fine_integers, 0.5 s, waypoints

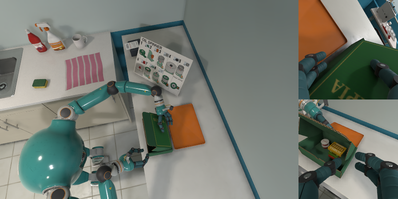R 551 -77 202, 77 37 -52, 53 -82 21, 26, tips 0 -22 146, 12 21 146, -12 21 147. L 708 92 105, 17 -78 -60, -57 -58 59, 86, tips 0 52 145, 12 -51 147, -12 -51 147. Base. Camera 602 -254 1164, 2 46 -89, 99 -12 -4
55077,-7662,20193,-24987,-9065,-14848,2558,0,-2186,14604,1151,2101,14615,-1152,2062,14678,70754,9185,10454,21881,-5929,5226,8621,0,5238,14506,1151,-5103,14686,-1151,-5082,14668,0,0,0

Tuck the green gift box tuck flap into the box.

51470,-20,25856,-24411,-13232,-17652,2520,0,-2197,14602,1151,2078,14612,-1151,2049,14683,70745,9189,10431,21886,-5954,5240,8517,0,5132,14594,1152,-5099,14643,-1152,-5060,14691,1,-2,-1
